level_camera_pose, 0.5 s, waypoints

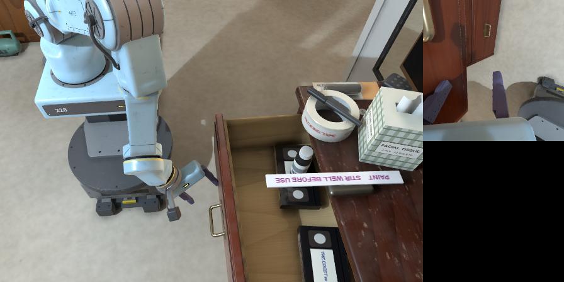R -52 774 358, 52 85 -10, -80 44 -42, 71. Camera 790, 0 82 57, 100 0 0
R487693340552585490420544458071

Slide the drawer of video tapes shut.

R509694341555583490423546456072
